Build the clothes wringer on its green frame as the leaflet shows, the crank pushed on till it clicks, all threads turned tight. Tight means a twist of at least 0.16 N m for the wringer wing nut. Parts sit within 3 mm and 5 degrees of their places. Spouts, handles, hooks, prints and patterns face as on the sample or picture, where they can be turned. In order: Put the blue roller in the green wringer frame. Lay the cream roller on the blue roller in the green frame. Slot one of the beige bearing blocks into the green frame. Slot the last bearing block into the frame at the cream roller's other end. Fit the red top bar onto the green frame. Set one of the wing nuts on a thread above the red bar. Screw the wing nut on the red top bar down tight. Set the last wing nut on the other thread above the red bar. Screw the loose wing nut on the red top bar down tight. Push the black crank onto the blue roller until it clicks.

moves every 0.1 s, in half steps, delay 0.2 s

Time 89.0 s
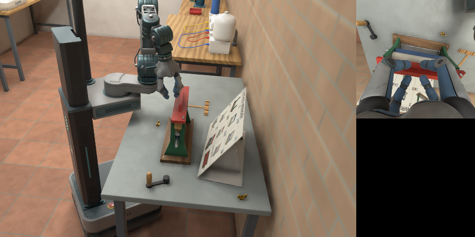C533 R497662547518598499562489578036t500473658i528500658m500528657r472500657e466589614

R450530493493466498500t500508496i487500494m500488495r512500495
R459540509492464502500t500500501i501500500m500499500r502500500
R466548520493464504500t500498502i504500502r499500502
R478554533493464506500t500496502e505498526
R487558545492462508500e498496532
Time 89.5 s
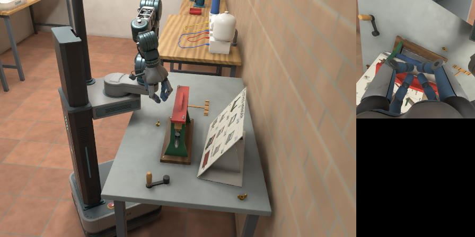C533 R484668544521598498539493592018t500481656i516500655m500518655r482500655e470589613

R494562553492462510500i501500500m500501501e491492536
R498562554494466510500e485490529
R500552546496472509500e483492521
R502538537496480507500e485496514
R504530530497484505500e477494508
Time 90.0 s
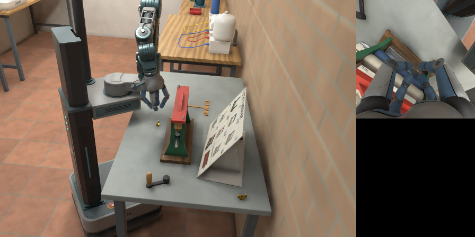C533 R480685556516599499506500600026t500477658i522500657m500522657r478500658e469588620

R503530528497484505500e469496502
R502540537498478507500e463504502
R502550545498474509500e459510503
R504556553498470509500e461516502
R504558555496468509500e467518501
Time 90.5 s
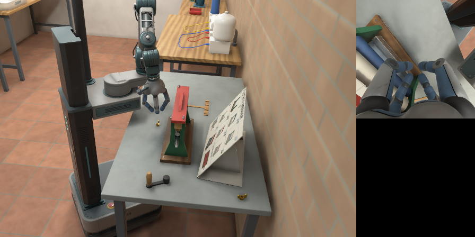C533 R481695565511599500487502599026t500477658i523500657m500522658r478500658e462587622

R504556553496470509500e475520499
R504550546498474507500e485518498
R505542540499478504500e493518498
R504532530501482504500e497514497
R502522522501488504500e499510498
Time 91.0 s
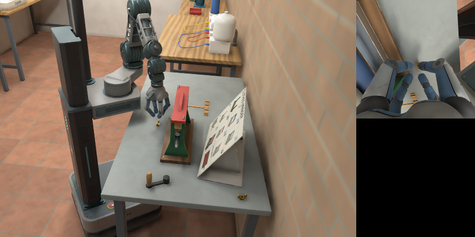C533 R481710578503600500461501592026t500477658i523500657m500522658r478500658e455592621

R501510512501494502500e500504500
hold
hold
hold
hold
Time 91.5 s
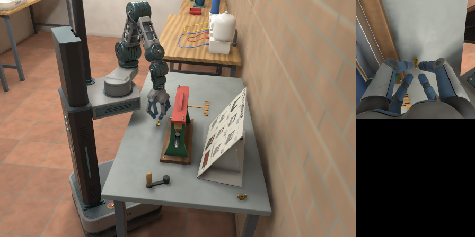C533 R482715583500600500452500588026t500477658i523500657m500522658r478500658e455594620

R498518499
R498536499498498501500
R499542498
R500538500
R500534500
R500528500e506518484
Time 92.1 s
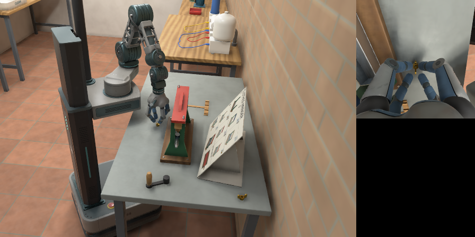C533 R481722583500600500451500587026t500477658i523500657m500522658r478500658e457597617

R500522500
R499516498
R500510500
hold
hold
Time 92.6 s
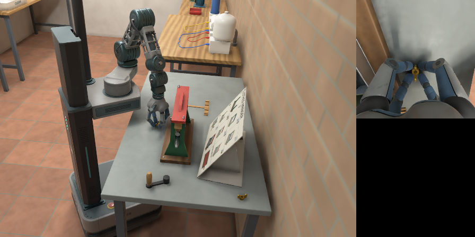C533 R481728583500600500451500587026t500477658i523500657m500522658r478500658e460601612

Rt500505500i495500500m500495500r505500500
hold
Rt500505500i495500500m500495500r505500500
Rt500505500i495500500m500495500r505500500
Rt500505500i495500500m500495500r505500500
Rt500503498i496500498m500496498r504500498
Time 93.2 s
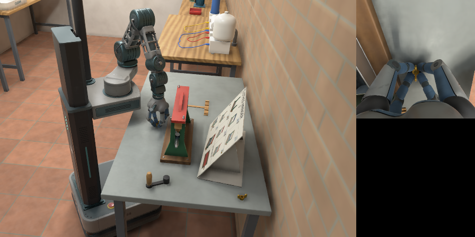C533 R482728583500600500451501587017t500482658i518500657m500518658r482500658e460601612

Rt500507495i488500493m500488493r512500493
Rt500513492i480500488m500480488r520500488
R500496500t500514492i478500487m500478487r522500487
R500480500t500513493i479500488
R500458500
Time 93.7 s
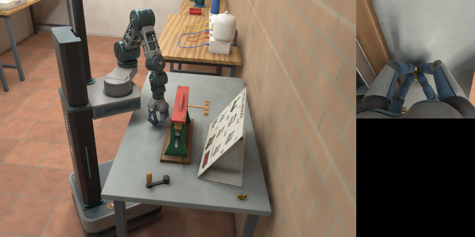C533 R481728583500600500451500587012t500485656i516500657m500516657r484500657e460601612

R500444500498500499500
R502432501495502495500
R505420503492502492500
R505408505489502490500
R508400506487502489500
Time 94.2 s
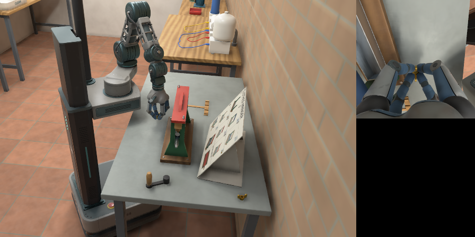C533 R482714583503600497452504588012t500485656i515500657m500516657r484500657e454595620

R510396506484502488500
R512396505484502486500
R516396506486504487500
R523396508489504490500
R534400510
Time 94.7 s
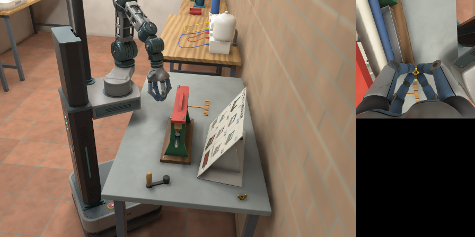C533 R485687584515597482456523587012t500485656i515500657m500516657r484500657e436587641

R545408513502502501500
R556424514512502507500
R562446514518502514500
R561464512521502517500
R555478512521502517500
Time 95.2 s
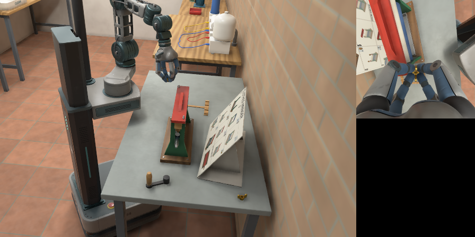C533 R495662588514598483458521588012t500485656i515500657m500516657r484500657e431587647

R546492510518502514500
R538508509515500510500
R524518506510500508500
R511526501
R500522500
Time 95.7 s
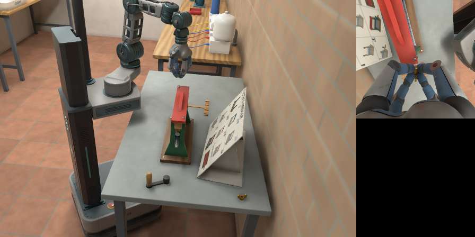C533 R508660592501600499457501591012t500485656i515500657m500516657r484500657e449588637

hold
R500502500t500512494i479501487m500478487r521501487
hold
hold
hold
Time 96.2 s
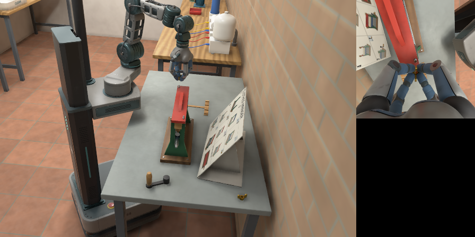C533 R508663592500600500458500591012t500485656i515500657m500516657r484500657e451588635

R499502498
R499504496
R498506494
R498508492501500502500
R498508492
R500508494i479501487r521501487
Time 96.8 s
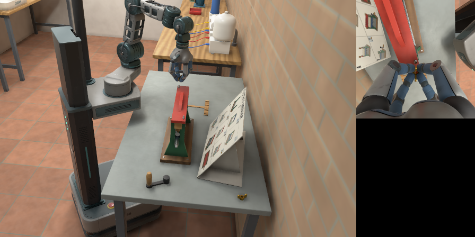C533 R508664591500600500458500591012t500485656i515500657m500516657r484500657e452588635

R498508494498500501500i479501487r521501487
R498508494i479501487r521501487
R498508494i479501488r521501488
R498508494501500502500i479501488r521501488
R498510494i479501488r521501488
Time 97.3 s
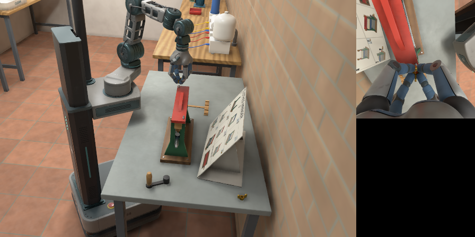C533 R507667589499600499458500591012t500485656i515500656m500516657r484500657e453589634

R499510498i479501488r521501488
R500510500t500511495i479501488r521501488
R500508500i479501488r521501488
R500508500i479501487r521501487
R500510500t500512494i479501487r521501487
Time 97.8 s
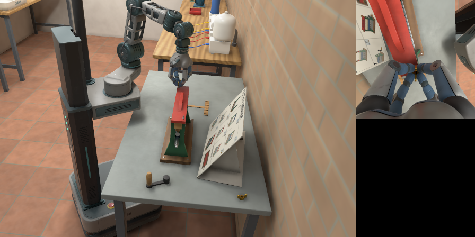C533 R507669588498600500458500591012t500485657i515500657m500516657r484500657e454589633

R500508500i479501488r521501488
Ri479501487r521501488
R500500500i479501487r521502488
Ri479502487r521502488
Ri479502487r521502488
Ri479502487r521502488
Ri479502487r521502488
Ri479502487r521502488
Rt500506497i488501494m500487494r512501494
Rt500501500i499500500m500499500r501500500
Rt500498500i502500500m500502500r498500500
R502502499t500496500i504500500m500504500r496500500
Rt500490500i509500500m500509500r491500500
Rt500479500i521500500m500521500r480500500
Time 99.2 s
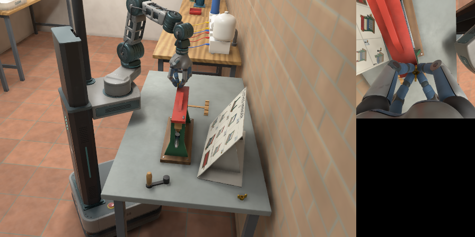C533 R507670588498600499458500591015t500484657i517500657m500518657r483500657e454589633

Rt500483500i517500500m500516500r483500500
hold
Rr496500500
hold
R501498502
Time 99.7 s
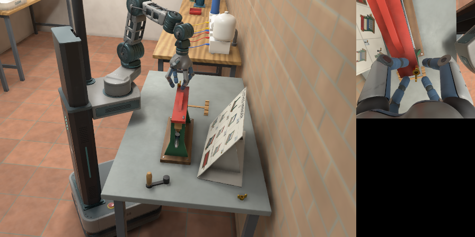C533 R507671588498600499458500591054t500463657i536500657m500536657r464500657e454589633

R502496501501500496500
R505496503504500491500
R504496501504500491500
R504496501504500491500
R505496503504500491500
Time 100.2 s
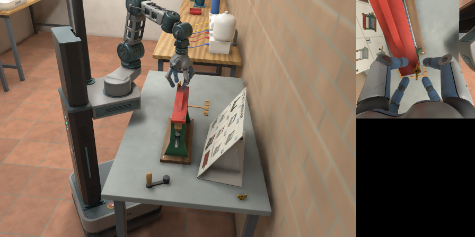C533 R508670589502600501458500591056t500462657i537500657m500537657r463500657e453589633

R502494501504502493500
R502494501504500493500
R504494507504500491500
R503494520506500490500
R506494529506500490500
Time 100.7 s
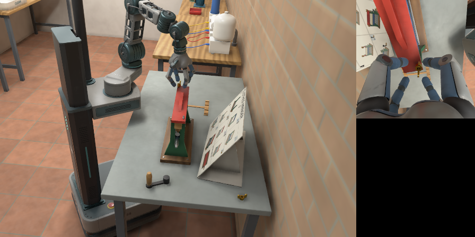C533 R509669589510599504458500591056t500462657i537500657m500537657r463500657e451588634

R515494531504500493500
R520496528502500493500
hold
R503498503
hold
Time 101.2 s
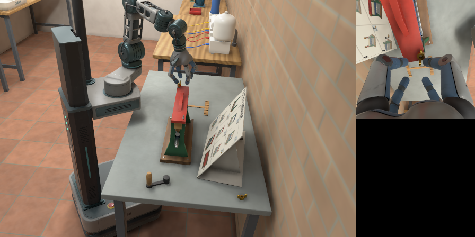C533 R513667597517598507458501591056t500462657i537500657m500537657r463500657e449587636

hold
hold
R513500503
R528500503
R539502490
R538502471
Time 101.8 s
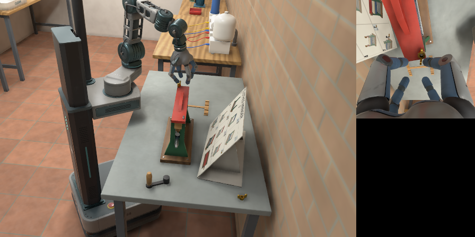C533 R514667597517598507458501591056t500462657i537500657m500537657r463500657e449587636

R517502454i496500500
R490500447
R462500460
R445502490
R453502525i506500501
